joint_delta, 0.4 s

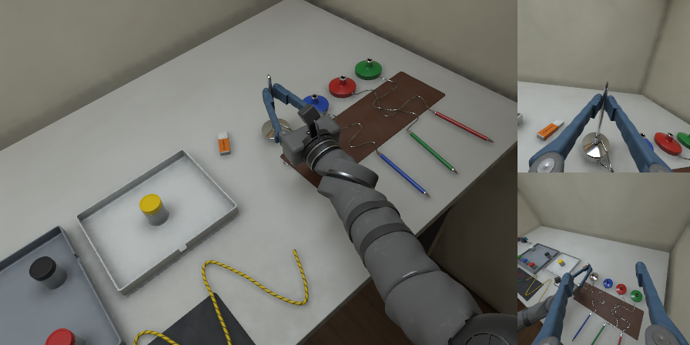R joints 141 -16 107 142 79 104 -161, 431 -447 387, 87 0 -50, 0 -100 0, 124. L joints 54 -18 -86 38 -78 -29 -28, 666 -336 114, 71 -71 5, -71 -71 2, 6. Camera 461 222 618, 27 -56 -78, -95 -30 -11

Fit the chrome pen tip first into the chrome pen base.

L499486482465472488553501
